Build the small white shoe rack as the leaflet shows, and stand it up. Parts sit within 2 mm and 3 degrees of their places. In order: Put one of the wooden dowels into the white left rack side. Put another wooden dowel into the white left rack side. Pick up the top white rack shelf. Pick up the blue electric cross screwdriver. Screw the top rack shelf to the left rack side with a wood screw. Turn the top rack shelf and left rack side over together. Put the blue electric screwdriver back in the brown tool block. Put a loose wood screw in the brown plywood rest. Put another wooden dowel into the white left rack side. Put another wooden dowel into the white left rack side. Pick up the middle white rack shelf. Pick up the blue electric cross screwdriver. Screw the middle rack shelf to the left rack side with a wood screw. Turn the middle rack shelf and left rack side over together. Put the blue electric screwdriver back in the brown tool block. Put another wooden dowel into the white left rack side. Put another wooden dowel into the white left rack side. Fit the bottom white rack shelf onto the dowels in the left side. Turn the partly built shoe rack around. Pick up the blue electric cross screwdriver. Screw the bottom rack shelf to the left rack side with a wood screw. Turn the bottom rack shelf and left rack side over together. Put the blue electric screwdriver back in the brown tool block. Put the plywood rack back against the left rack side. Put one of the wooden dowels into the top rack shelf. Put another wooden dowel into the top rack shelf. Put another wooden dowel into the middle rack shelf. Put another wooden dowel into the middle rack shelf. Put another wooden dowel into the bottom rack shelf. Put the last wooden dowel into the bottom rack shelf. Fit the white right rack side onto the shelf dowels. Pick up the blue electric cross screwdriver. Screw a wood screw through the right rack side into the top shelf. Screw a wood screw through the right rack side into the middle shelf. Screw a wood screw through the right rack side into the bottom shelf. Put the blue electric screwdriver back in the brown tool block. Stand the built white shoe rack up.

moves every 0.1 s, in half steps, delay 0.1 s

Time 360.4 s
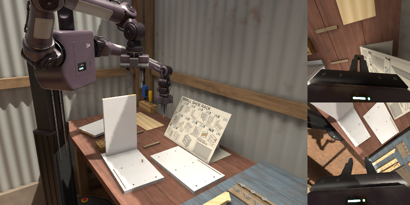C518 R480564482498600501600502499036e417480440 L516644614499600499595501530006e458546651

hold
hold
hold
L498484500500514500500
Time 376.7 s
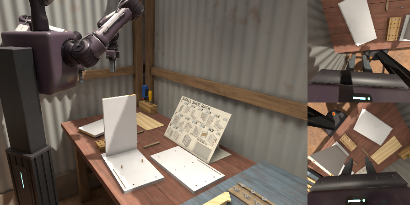C518 R435571604498600501506499600036e473483539 L377594630502600499543498410020e306501620

R455610498509472505500e504540546 L493578495495478493540
R455610496511474505500e501546550 L493578493495478491529
R455610494511474505500e497552553 L493578493495476491500
R457610496511472505500e492556556 L495576493495476493500
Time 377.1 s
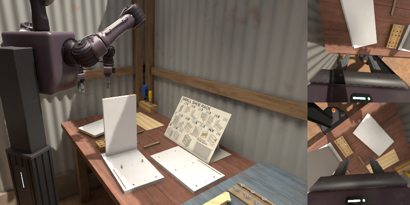C518 R426595605494600506486493599065e474492549 L376612629508600495558491419064e303511623

R457612498513472504500e492570558 L495576495495478493500
R458612500513474504500e501592552 L495578497495478493500
R457612498512474502500e508618543 L495578495493478493500
R459610498512474502500e506620531 L495576495493478493500
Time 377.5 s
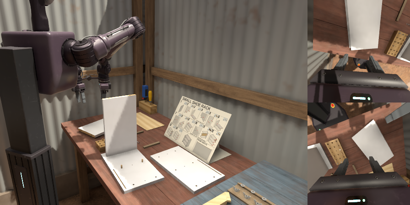C518 R415623605488598513464483592065e474514562 L375632628515599492572483433065e301525625

R459610498514474502500e497618525 L495576495493478493500
R459608498514474502500 L495576493493478493500
R463600497512476500500e480588517 L495574493491478493500
R469586498510480501500e484586504 L495570495491480493500
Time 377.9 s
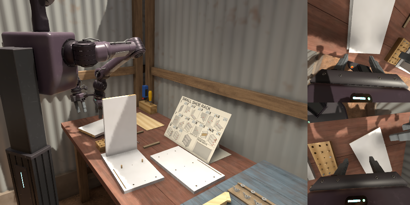C518 R406647604484597519447475581065e471536567 L374649627522597489581476447065e300536625

R476568499508484501500e488568500 L497560496493484495500
R484552498508490499500 L497548496497490496500
R492540497504494499500e492538497 L499536496500494498500
R497534496e498542488 L499530496500498500500
